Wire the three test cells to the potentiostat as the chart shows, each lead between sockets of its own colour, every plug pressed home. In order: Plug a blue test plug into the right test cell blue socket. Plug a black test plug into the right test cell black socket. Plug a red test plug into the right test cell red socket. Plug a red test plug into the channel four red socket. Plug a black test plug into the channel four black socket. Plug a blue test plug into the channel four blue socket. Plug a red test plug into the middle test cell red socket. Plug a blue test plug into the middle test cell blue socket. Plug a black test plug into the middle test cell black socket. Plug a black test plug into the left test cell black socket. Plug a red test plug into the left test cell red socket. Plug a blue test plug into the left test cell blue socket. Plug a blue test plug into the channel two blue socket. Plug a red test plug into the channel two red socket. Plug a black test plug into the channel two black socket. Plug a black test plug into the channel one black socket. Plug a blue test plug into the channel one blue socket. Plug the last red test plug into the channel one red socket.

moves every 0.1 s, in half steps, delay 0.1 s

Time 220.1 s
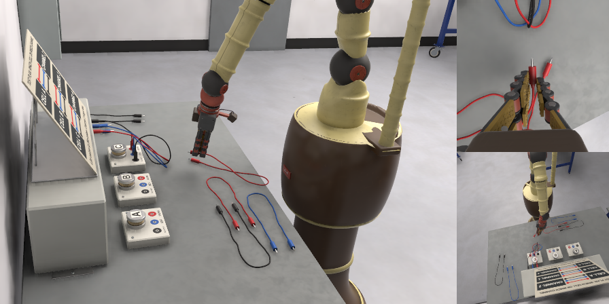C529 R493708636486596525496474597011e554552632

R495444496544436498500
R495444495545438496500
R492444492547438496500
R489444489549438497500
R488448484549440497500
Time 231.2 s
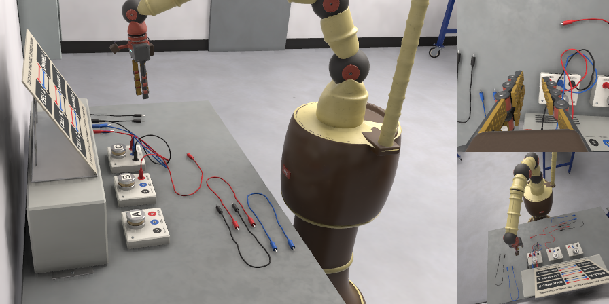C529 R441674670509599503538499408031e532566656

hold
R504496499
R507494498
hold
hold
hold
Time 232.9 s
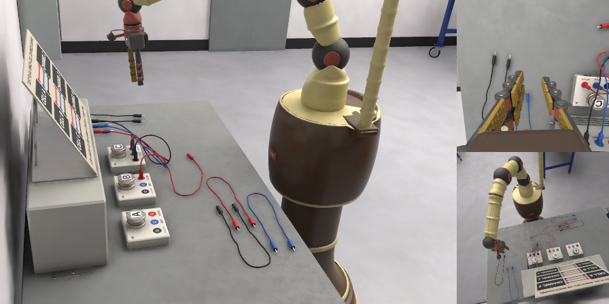C529 R431674702509600503538499408031e523565686

hold
hold
hold
hold
hold
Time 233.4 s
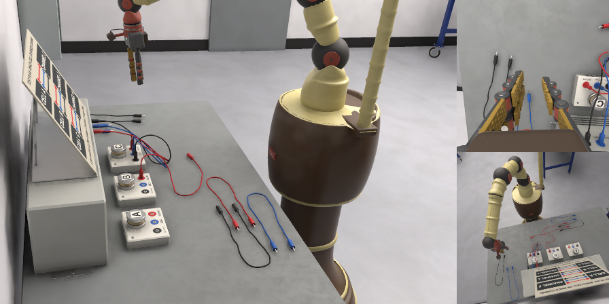C529 R431673702509599504538500408031e522566688

hold
hold
R480506490500498500500
R455520484
R432536475500496500500
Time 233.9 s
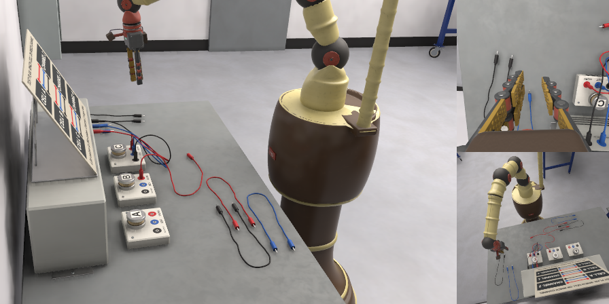C529 R430674702509600503539499408031e521567687

R419548470
R420568468501498502500
R427584472
R442598476499500504500
R455606482498502506500
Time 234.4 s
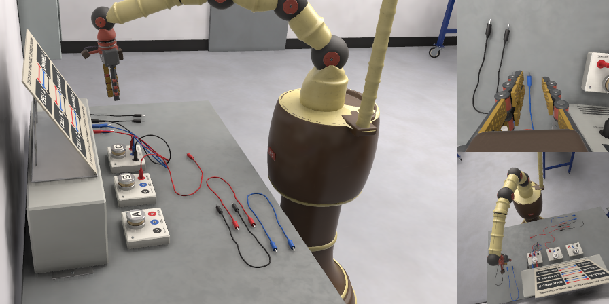C529 R409691695510599504541499409030e502590684

R472600488
R483586493501502504500
R493564496
R501546498
R502518499
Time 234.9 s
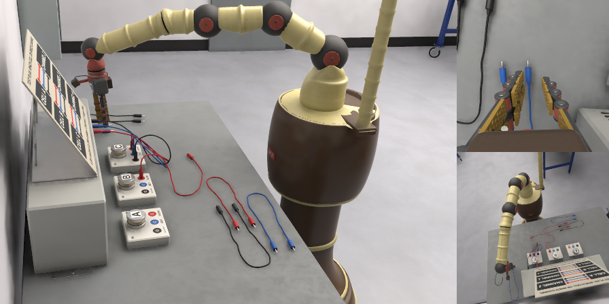C529 R401716692509599504539500408030e494612683

R504502499
hold
hold
hold
R499498502
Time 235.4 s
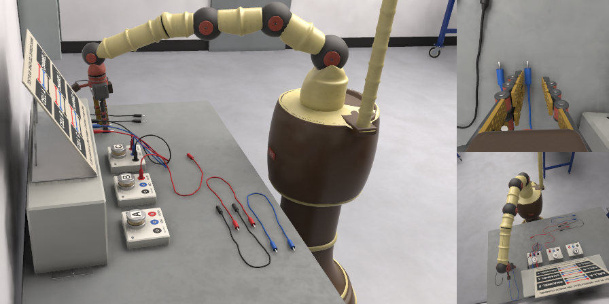C529 R400719692508600504539500408031e494614683

R496498505
R495500505499502502500
R495500505
R496500505
R499500502
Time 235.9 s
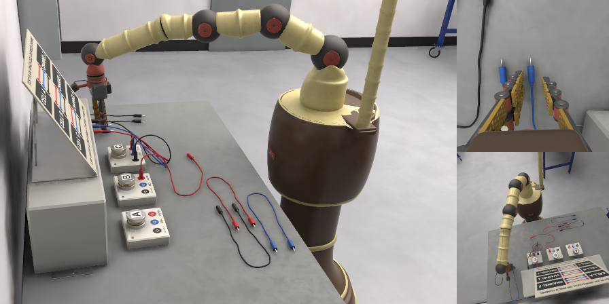C529 R398720693508600503539500408030e493616684

R504506499
R504508499
R504506499
R504506499
R504506499
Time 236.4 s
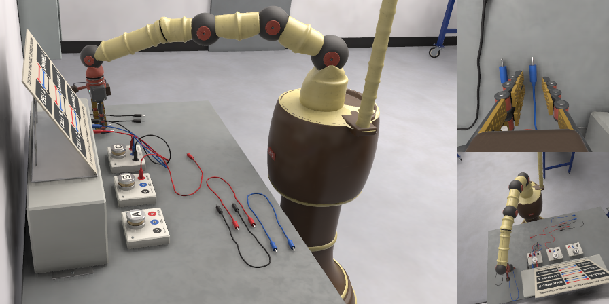C529 R398722693508600503539500408030e493619684

R504508499
R504506499
R504496499
hold
R504496499
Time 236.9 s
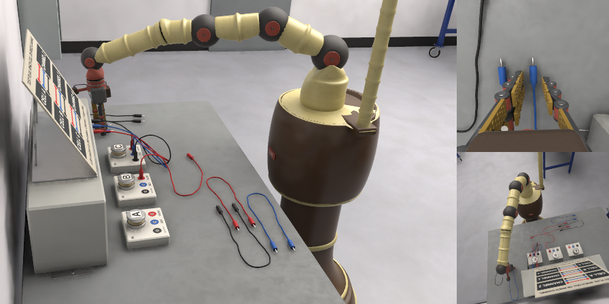C529 R398724694507600503539500408030e492620684

hold
hold
hold
R504496499500500500470
hold
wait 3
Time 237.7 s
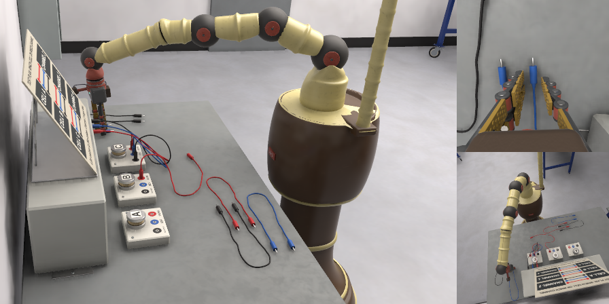C529 R398724694507600503539500408027e492620684

hold
hold
hold
hold
hold
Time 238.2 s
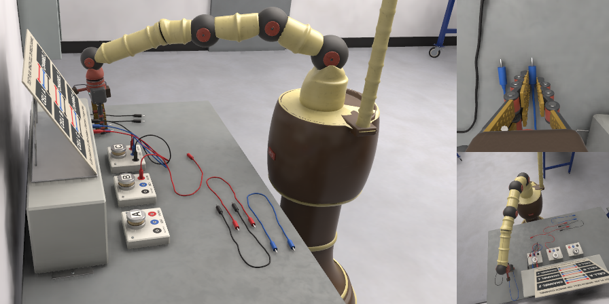C529 R398724694508600503539500408012e492620684

hold
hold
R506494500
hold
hold
R505496497
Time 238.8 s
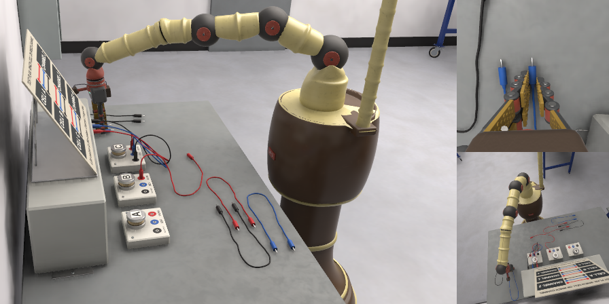C529 R398724694507600503539500408011e493619685

hold
hold
R509484498
R518468496
R529450493
R539438492
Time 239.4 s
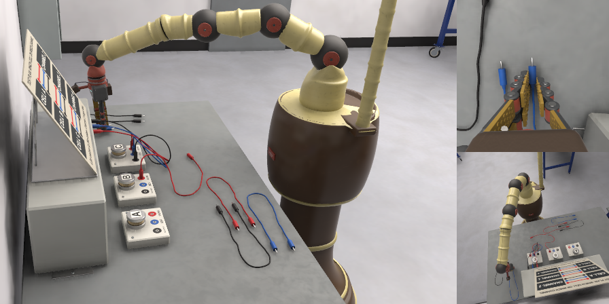C529 R400720693507600503539500408011e494615684

R546430490
R555428488501498498500
R560430485
R564432484501498498500
R564434484
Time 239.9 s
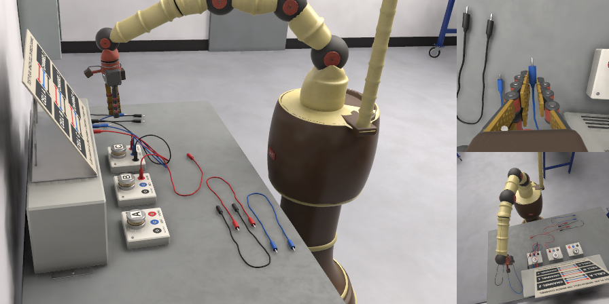C529 R413703690506600504539501408011e504591683

R566434485499498498500
R566434485499496498500
R566434485
R564434484501498496500
R564434484501496496500
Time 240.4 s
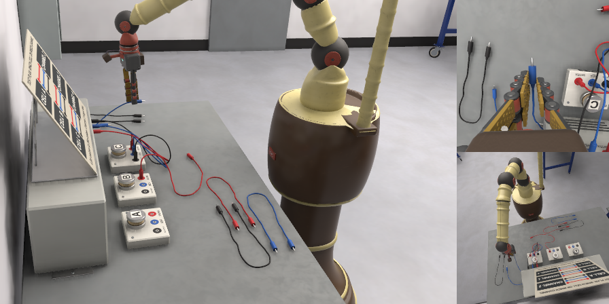C529 R431686686506600503542501409011e519570681

R566436485
R566436485501498498500
R564434484501498498500
R566434485499496498500
R566434487503484497500
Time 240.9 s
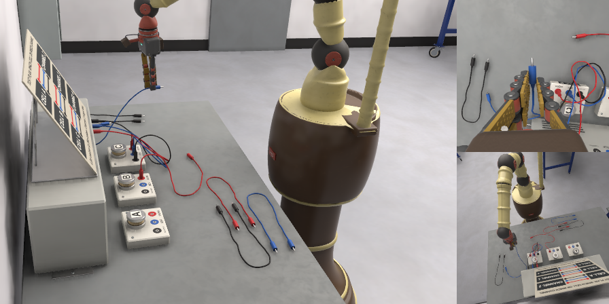C529 R448670682506600504544501410011e536554679

R563434488507466496500
R564434486514446495500
R564434486519430493500
R566434487522420489500
R564434486524416488500
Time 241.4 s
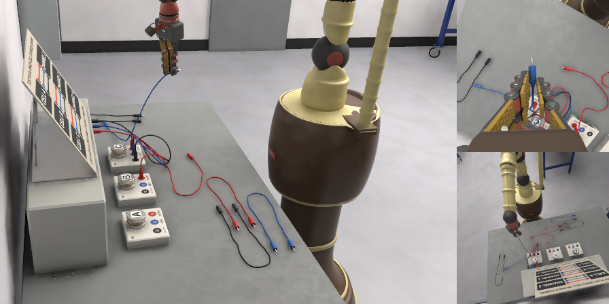C529 R465653678504598518579508439011e555542675

R563434488525414484500
R563432488528414483500
R563432488528416481500
R563434488529416477500
R562438484532416475500
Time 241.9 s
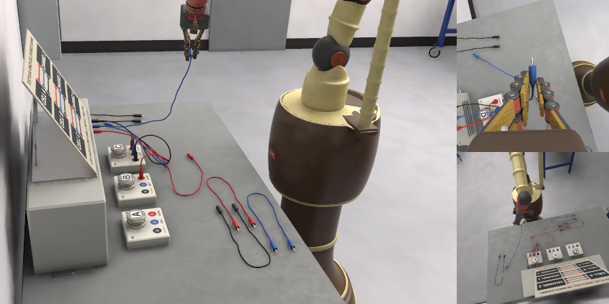C529 R482637675493591541599500516011e577533673

R563442476534414474500
R556462461536412473500e555496511
R542492443538408473500e531502506
R520524433543408472500e502506492
R500544432544412475500e481508478
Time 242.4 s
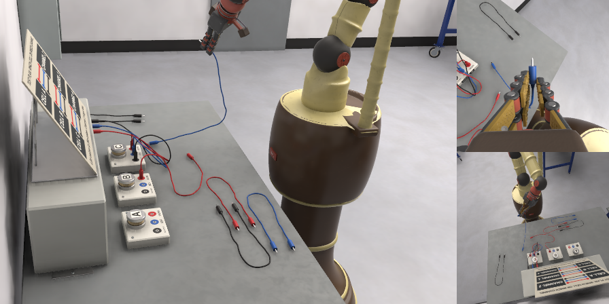C529 R496629664471578556552464577011e595531676

R488556437546416475500e470512467
R485560440548418476500e467516460
R487560441551420479500e465518453
R487560441555422480500e465522447
R487558441557424482500e464526441
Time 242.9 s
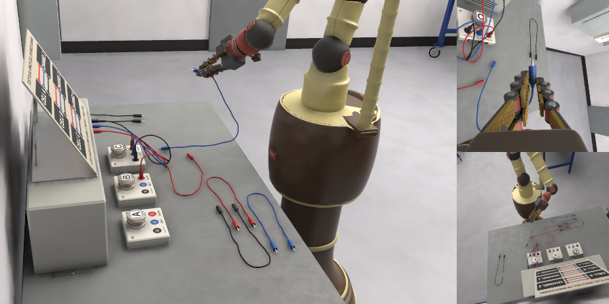C529 R493645646443560556481424562011e588534667

R485560440560428483500e463532436
R486560438562430486500
R486560438565430489500
R486560438566432493500
R487560441569434496500
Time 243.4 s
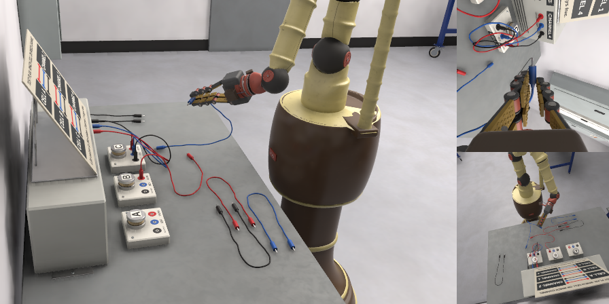C529 R488661630418541540450414487011e579543649

R485560440570438500500
R483560440571442505500
R477560440573444507500
R470558442574448512500
R460554448571454515500
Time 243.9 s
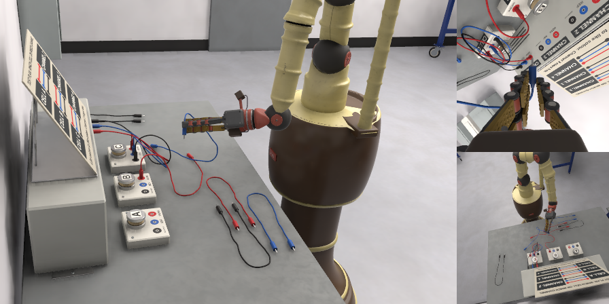C529 R483678613403522512478449417011e568560630

R452552454566460516500
R443548460556468515500
R434544468544476514500
R433544473528486510500
R436548476
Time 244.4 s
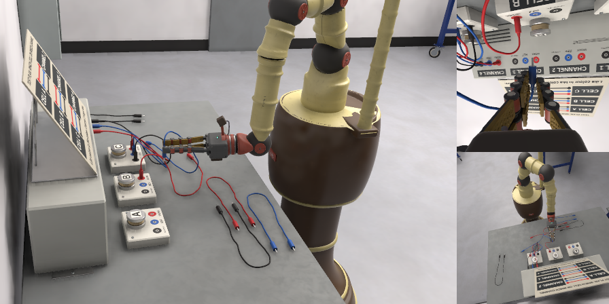C529 R467692601401509492508498400011e550581620

R448552480
R460552487500500500500
R473544493
R482532497
R492516500
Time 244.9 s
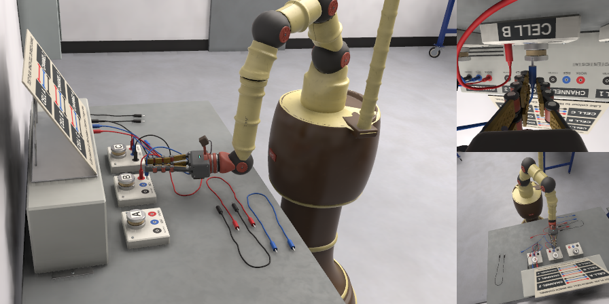C529 R456706596401508491509501400011e540597617

R497504503
hold
hold
hold
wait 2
R499498504
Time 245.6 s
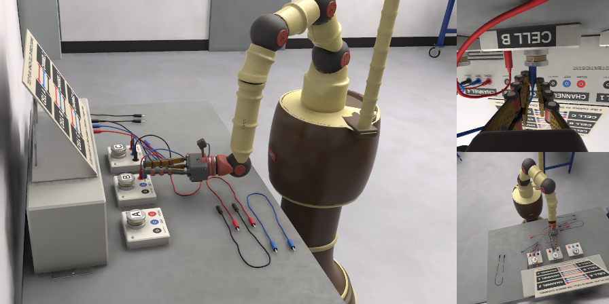C529 R455708596401508491509501400011e539599617

R498498506
hold
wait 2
R499498502502500501500
R498502501504500501500
R498504501505500504500
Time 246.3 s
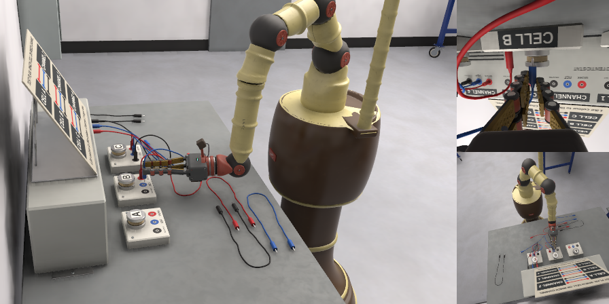C529 R455708597401508491509502400011e538600617

R499506502
R501506502
R501506502
R501506502
R501506502
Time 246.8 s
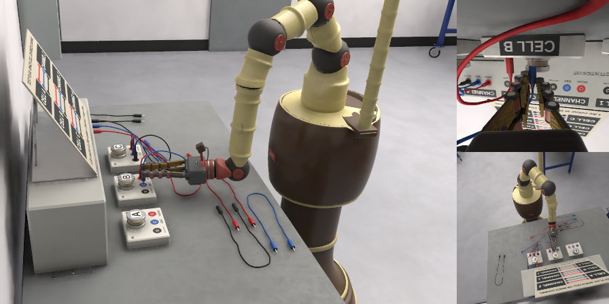C529 R454711597401507491509504401011e537603616

R501506502
R503508503
R503508503501500498500
R503512503
R503512503
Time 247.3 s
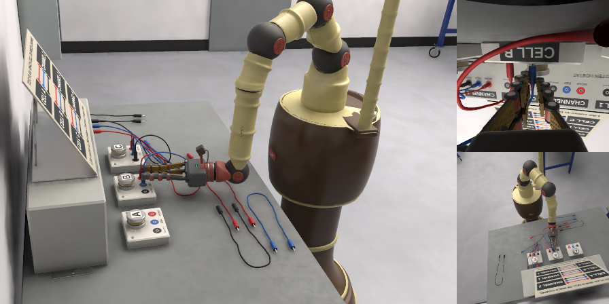C529 R454713597401506491509504401011e537606616

R503512503
R503516503
R503518503
R503520503
R503518503
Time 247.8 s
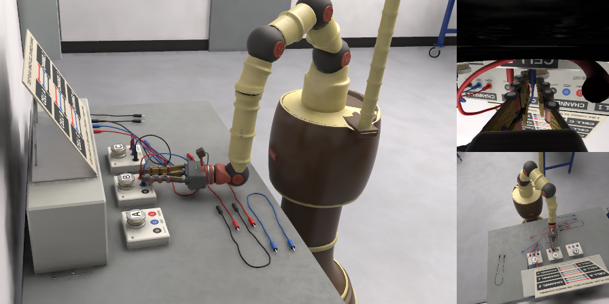C529 R454715596401505491509504400011e537608615

R505522505
R501496502501500496500
R503496503
R503496503
hold
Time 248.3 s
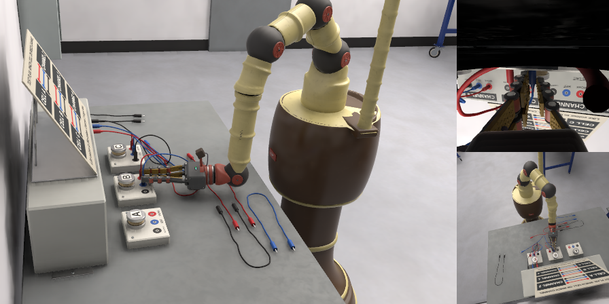C529 R454715596401506492509505400011e537608615

hold
hold
R505496504499498498500
R505494504
R505494504501500498500
hold
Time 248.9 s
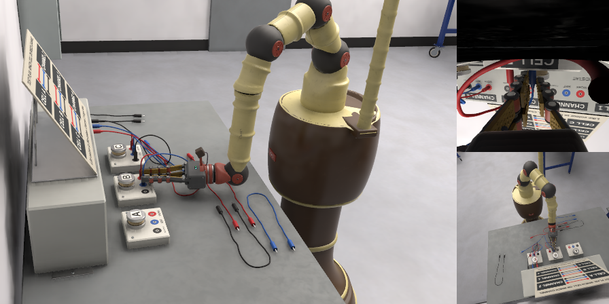C529 R454715596401507491510504401011e537607616

hold
R501496502
hold
hold
hold
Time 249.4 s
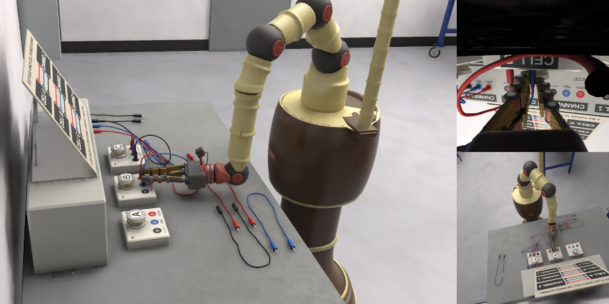C529 R454715596401507491509504401011e537607615

R501496502500500500511
hold
hold
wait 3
R501496502
hold
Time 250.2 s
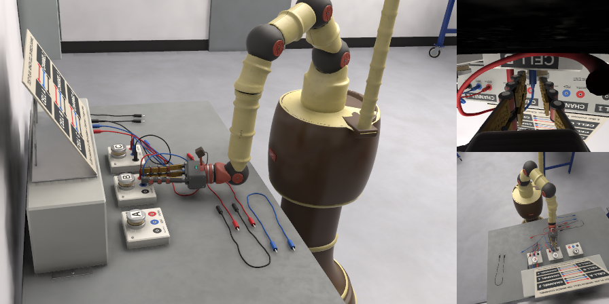C529 R454715597401507491509504401023e537607615

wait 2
R522488504500498500507
R542476507496498499500
R556460509483504495500
R558448507465512491500
R554432506450520486500
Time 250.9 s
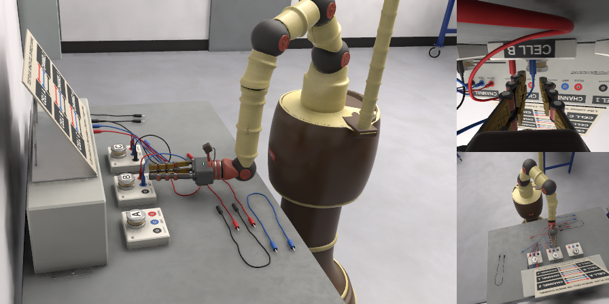C529 R461710597401509491509499400023e541601615

R544418508438528483500
R530408512430534483500
R517408521428540484500
R499420543427548486500
R484436568428556491500
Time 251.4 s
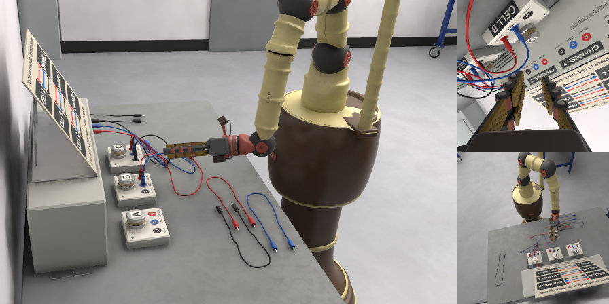C529 R472690600403521508481446418030e558575619

R473458584427562495500
R467480591428566499500
R464492594431568504500
R464494594431570508500
R464496594433572511500
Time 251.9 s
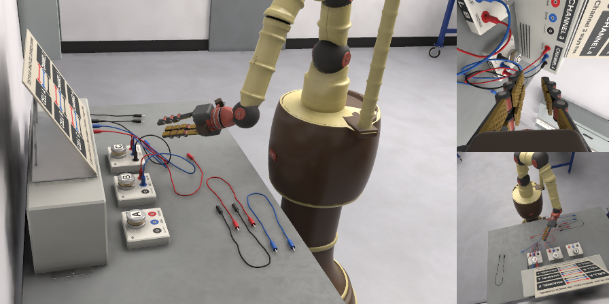C529 R465681621417540539452413488030e558562632

R465496592436574514500
R465496592439576519500
R465498592442576522500
R465496592446578523500
R465496592448580525500
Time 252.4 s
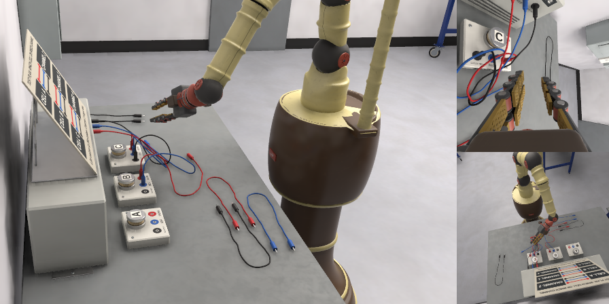C529 R455682646444559559486424563030e549560643

R465498590451582526500
R467498591455584527500
R465496590459584528500
R467498591461586529500
R465496590465588530500
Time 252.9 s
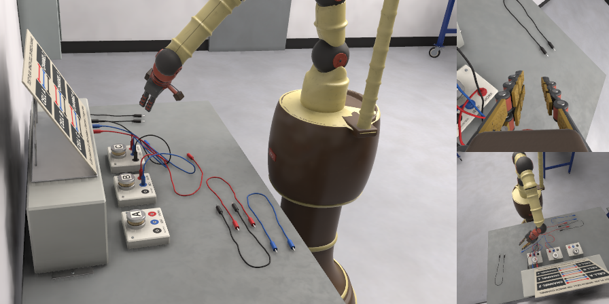C529 R446682670475576560559462572030e538561655

R465498590467590530500
R466498588471590530500
R466500588474590528500
R466504586474590526500
R466514586477592525500
